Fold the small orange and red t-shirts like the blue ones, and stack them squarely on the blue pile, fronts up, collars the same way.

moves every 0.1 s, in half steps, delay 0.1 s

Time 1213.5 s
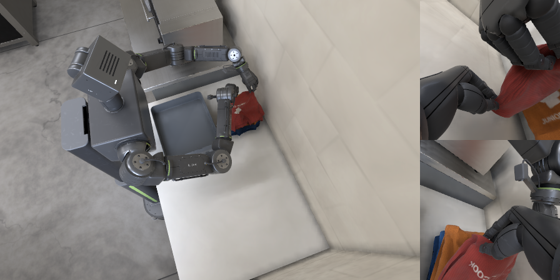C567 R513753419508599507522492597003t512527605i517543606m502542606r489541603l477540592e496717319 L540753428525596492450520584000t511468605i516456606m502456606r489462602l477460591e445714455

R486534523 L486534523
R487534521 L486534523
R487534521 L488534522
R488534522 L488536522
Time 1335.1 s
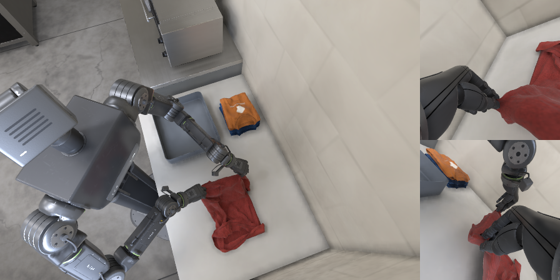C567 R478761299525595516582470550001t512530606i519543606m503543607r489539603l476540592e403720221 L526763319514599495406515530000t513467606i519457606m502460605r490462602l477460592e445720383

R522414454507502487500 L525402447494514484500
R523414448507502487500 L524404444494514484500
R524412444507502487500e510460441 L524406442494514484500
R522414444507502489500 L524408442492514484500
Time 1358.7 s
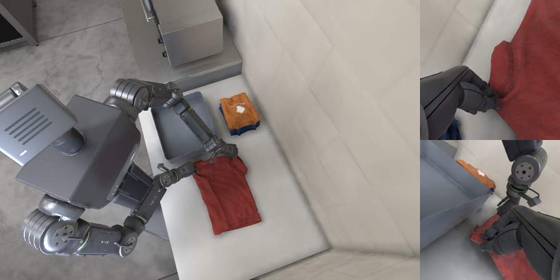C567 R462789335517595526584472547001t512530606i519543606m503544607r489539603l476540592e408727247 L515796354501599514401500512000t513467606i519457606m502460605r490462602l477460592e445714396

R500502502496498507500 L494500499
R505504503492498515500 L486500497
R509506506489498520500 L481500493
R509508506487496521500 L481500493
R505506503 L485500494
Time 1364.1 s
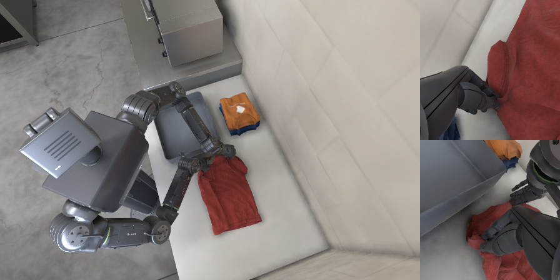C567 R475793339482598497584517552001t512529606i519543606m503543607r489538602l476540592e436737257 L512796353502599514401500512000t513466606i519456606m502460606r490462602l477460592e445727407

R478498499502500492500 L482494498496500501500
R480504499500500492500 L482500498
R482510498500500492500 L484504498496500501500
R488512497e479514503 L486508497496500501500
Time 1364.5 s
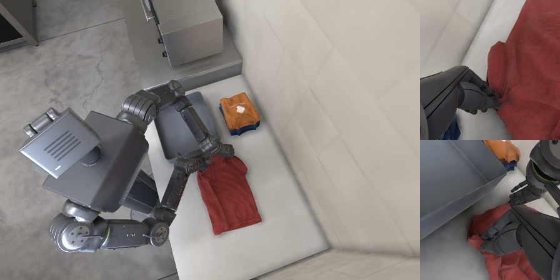C567 R472793338486599498584513552001t512529606i519543606m503543607r489538602l476540592e434739255 L510795353501599512401500512000t513466606i519456606m502460606r490462602l477460592e444726408

R490512498499500494500e476514504 L490508498
Re480512507
hold
R496500499
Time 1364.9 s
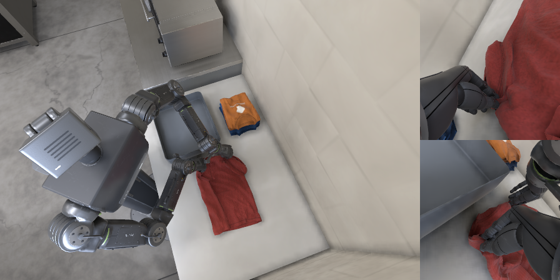C567 R471794338488599498585511552001t512529606i519543606m503543607r489538602l476540592e431741255 L509797352501599511401500512000t513466606i519456606m502460606r490462602l477460592e443726408

hold
hold
Rm501491495
Rt503524490i498489495m501495496r500503500l499503501 Lt502477491i498512495m502504497r499497500l499497501
Rt502508496i499503499m501506498r499511501l498513501 Lt501495497i499496500m501494500r499490501l498488501
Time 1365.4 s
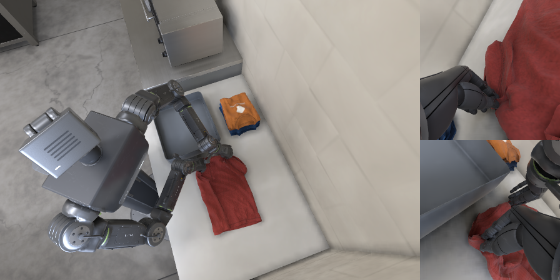C567 R471795338489599498585511552000t512529606i519543606m502542606r489538602l476540592e430741256 L509797352501599511401499512000t512466606i519456606m502460606r490462602l477460592e443726408

Rt501492499i499515500m500517500r500519500l499523501 Lt500512499i499486500m500481501r499481500l499479500
Rt500486499i498517499m501516499r500516500l501517500 Lt500518499i499485499m501484500r499481500l499481500
Rt500484500i498516499m501513500r501509499l501509499 Lt500520499i499484498m501484499r501487499l502488499
Rt500492500i499508500m501506500r501507500l502505498 Lt500511499i500488498m501493499r501493500l502495499
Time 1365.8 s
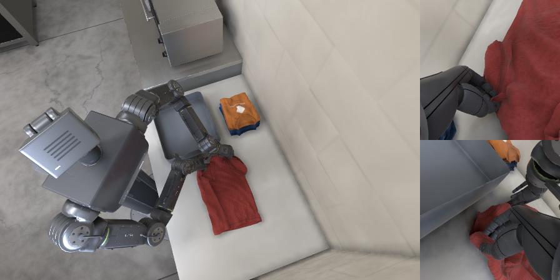C567 R471795338489599498585511552018t513525605i519555605m502556606r489555603l475559593e430741256 L509797352501599511401499512016t513474605i518446606m502445606r489445603l475442593e443726408

Ri499502500m500502500l501503499 Lt500503500i500495500r501497500
Li500501501
Ri500499500 Ll500499500
Lt500499500i500503500
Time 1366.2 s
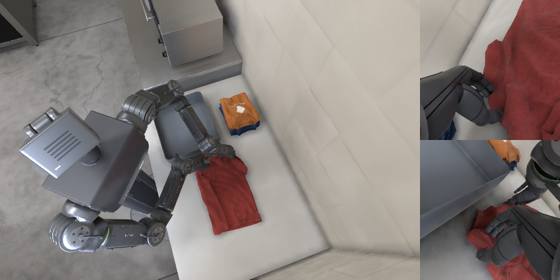C567 R471795338489599498585511552033t513517605i517562605m503562605r490561602l477563592e430741256 L509797352501599511401499512034t513484605i517437605m503439605r490438602l477437592e443726408

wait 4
R498496500 L498496500
R498494500 L498492500498500500500
R498488500500500498500 L498488500
R500482500501500496500 L498482500
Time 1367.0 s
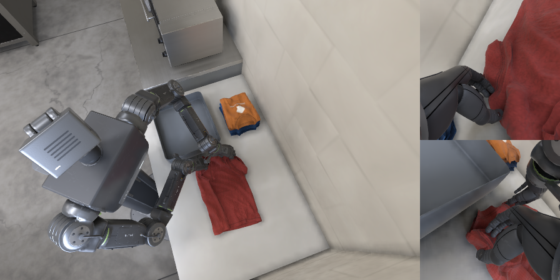C567 R471794338489599498585511552032t513517605i518561605m503562605r490561602l477563592e431741256 L509797353501599511401500512032t513483605i517439605m503438605r490438602l477436592e443726408

R500476500503500495500 L498476500498500500500
R500470498503500495500 L498470500496500501500
R500464500504500493500 L500466500
R500460498504500493500 L500460500496500501500
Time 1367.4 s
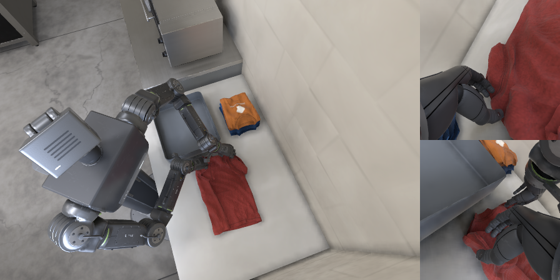C567 R471791339491600499585508552032t513517605i518561605m503562605r490562602l477563592e431741255 L509794352501600509401500512032t513483605i517439605m503438605r490438602l477436592e444724409

R500466500504502493500 L500466500
hold
hold
R498496500
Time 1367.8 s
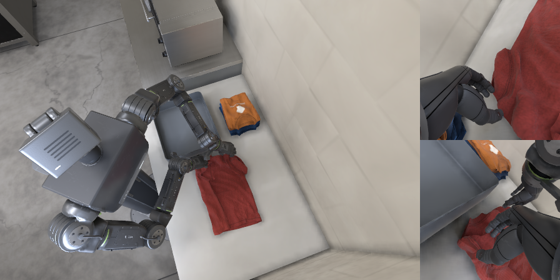C567 R471786339495600501586504552032t513517605i518561605m503562605r490562602l477563592e431741254 L509788353500600507401499512032t513483605i517439605m503438605r490438602l477436592e445721412

hold
hold
R502486482t500498500i500503500m500503500r500503500l500503500 L502488500498500500500t500503500i500497500m500497500r500497500l500497500
R507474465500500498500 L504476499498502501500
R515458438i500502500m500502500 L510460500496504501500t500502500m500498500r500498500l500498500
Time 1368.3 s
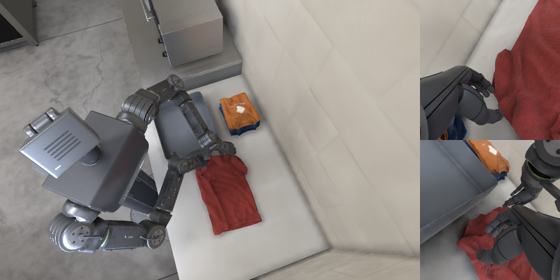C567 R472785338495600501586504551033t513516605i518562605m503562605r490562602l477564592e431741253 L509788353500600507401499512033t513483605i517438605m503438605r490437602l477436592e445721412

R522448419499502496500e516484428 L515448499495506503500
R530440404499504496500 L519440498495506503500
R535438397497504495500 L521438499495506505500
R544440397497504495500 L523438497495506505500
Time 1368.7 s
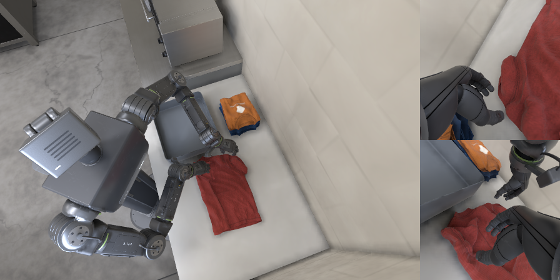C567 R475778328497600501586502551037t513515605i518564605m503564605r490564602l477566592e432739243 L511781353499600505401499514037t513485605i517436605m503436605r490435602l477434592e448716415

R551442399 L523440499493506504500
R561446402499504496500 L523442497495508505500
R566450405499504498500 L523444497
R572454407499506498500e519454439 L524448496499506504500
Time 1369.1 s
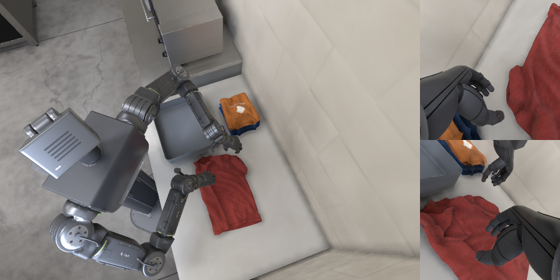C567 R483770312499600500587501549037t513515605i518564605m503564605r490564602l477566592e434734231 L515772352497600501402497518037t513485605i517436605m503436605r490435602l477434592e452710417

R576458407e520452443 L526448494500506502500
R578460408500506500500e519452447 L526450494500506502500
R581460406500506500500 L524452494501506502500
R580462408 L524454494501506502500
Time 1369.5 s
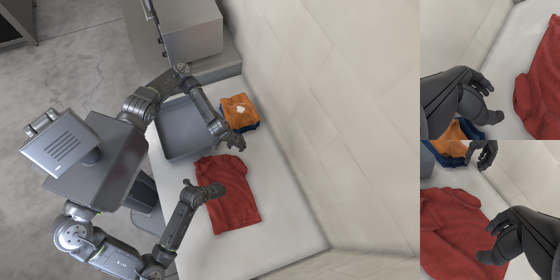C567 R495763298499600500588501547037t513515605i518564605m503564605r490564602l477566592e437727221 L519764352495600501402495521037t513485605i517436605m503436605r490435602l477434592e456706418

R581464406500506500500 L525456492501506504500
R582468409 L525458492
R584470409500506498500 L525460490499504504500
R586474410500506498500 L525462490500504502500
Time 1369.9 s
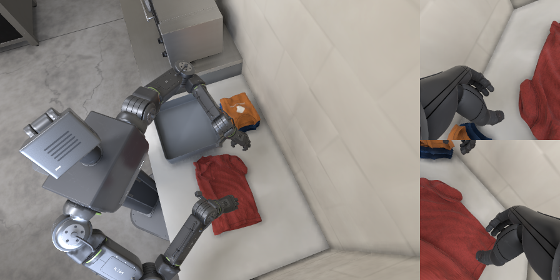C567 R509757282499600500590501544037t513515605i518564605m503564605r490564602l477566592e440719214 L524757351493600502403493524037t513485605i517436605m503436605r490435602l477434592e460704416

R585476412 L523466489500506502500
R576480426500504498500 L521472491
R559486442 L516478494501504502500
R536492463
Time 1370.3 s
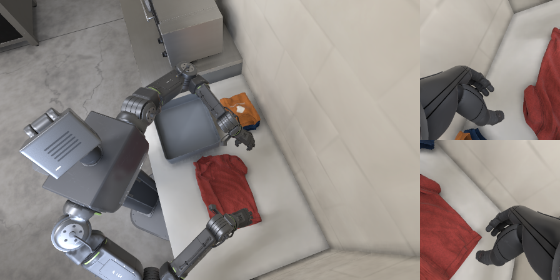C567 R521754270499600500591501542037t513515605i518564605m503564605r490564602l477566592e442715213 L528752349492600502404492526037t513485605i517436605m503436605r490435602l477434592e462705415

R517496481498502500500
hold
hold
hold
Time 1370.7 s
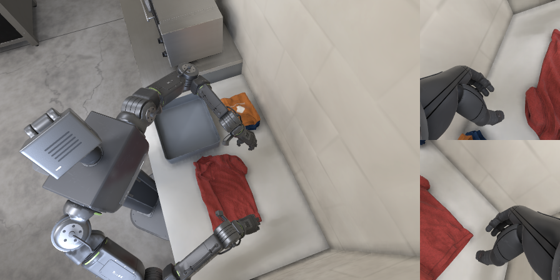C567 R526753266499600500591501541037t513515605i518564605m503564605r490564602l477566592e444714213 L529751349491600502404491527037t513485605i517436605m503436605r490435602l477434592e464705414

R502508500 L486508497499498498500
R508516502500502500500 L473518493499498496500
R514530503 L453536491498496493500
R519540507500504500500 L437548489498496491500
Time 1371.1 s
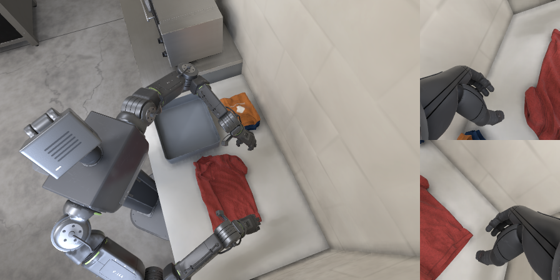C567 R527754266499600499591501541037t513515605i518564605m503564605r490564602l477566592e444714214 L528752349492600502404491527037t513485605i517436605m503436605r490435602l477434592e463705415

R524548510500504498500 L427558486498494489500
R526550511500504498500 L423558485498494489500
R523544508500504498500 L433552488498494491500e466520506
R517536504e513504524 L445542489498496493500
